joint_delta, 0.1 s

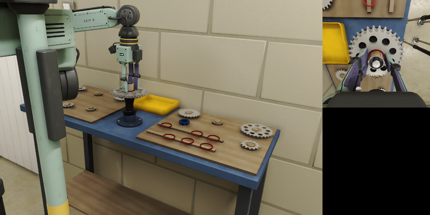R joints -69 102 68 129 -113 -99 25, 566 11 146, 0 0 -100, -100 -1 0, 40. Torso joints 618. Base. Camera -208 -580 424, 81 47 -35, 51 -86 3

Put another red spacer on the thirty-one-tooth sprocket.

R500500500500500500500510
